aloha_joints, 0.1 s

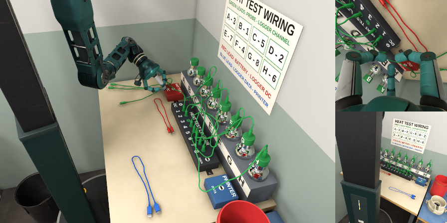R joints -41 -1 96 -63 -111 -55, 396 56 140, 44 -30 -85, 6 95 -30, 21, tips 0 -19 136, 16 9 136, -16 9 136. Torso joints 815. Base. Camera -55 -745 797, 39 65 -65, 86 -51 1
[-0.719, -0.026, 1.679, -1.094, -1.942, -0.952, 0.14, 0.000, -0.019, 0.136, 0.016, 0.009, 0.136, -0.016, 0.009, 0.136, 0.815, 0.000, 0.000, 0.000]

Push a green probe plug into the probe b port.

[-0.705, 0.030, 1.629, -0.927, -1.956, -1.089, 0.14, 0.000, -0.019, 0.136, 0.016, 0.009, 0.136, -0.016, 0.009, 0.137, 0.815, 0.000, 0.000, 0.000]
